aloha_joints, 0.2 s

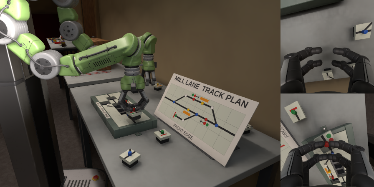R joints -2 -31 62 76 129 136 -54, 416 -188 92, 1 0 -100, -100 -9 -1, 7, tips 18 -12 130, 18 10 131, -18 6 130, -18 -6 129. L joints -2 3 25 82 124 143 48, 500 183 78, -1 -1 -100, -21 98 -1, 24, tips 18 20 130, 18 -20 131, -18 -20 131, -18 20 131. Torso joints 772. Base. Camera 429 -903 423, 2 94 -34, 100 -3 -2
[-0.029, 0.060, 0.437, 1.423, 2.173, 2.493, 0.837, 0.19, 0.018, 0.020, 0.130, 0.018, -0.020, 0.131, -0.018, -0.020, 0.131, -0.018, 0.020, 0.131, -0.030, -0.540, 1.077, 1.334, 2.249, 2.368, -0.944, 0.05, 0.018, -0.012, 0.130, 0.018, 0.010, 0.131, -0.018, 0.006, 0.130, -0.018, -0.006, 0.129, 0.772, 0.000, 0.000, 0.000]

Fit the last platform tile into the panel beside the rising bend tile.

[0.078, 0.180, 0.388, 1.314, 2.229, 2.408, 0.773, 0.19, 0.018, 0.020, 0.130, 0.018, -0.020, 0.131, -0.018, -0.020, 0.131, -0.018, 0.020, 0.131, -0.205, -0.567, 1.046, 1.403, 2.223, 2.408, -0.719, 0.00, 0.018, -0.007, 0.127, 0.018, 0.001, 0.126, -0.018, -0.001, 0.126, -0.018, 0.002, 0.125, 0.772, 0.000, 0.000, 0.000]
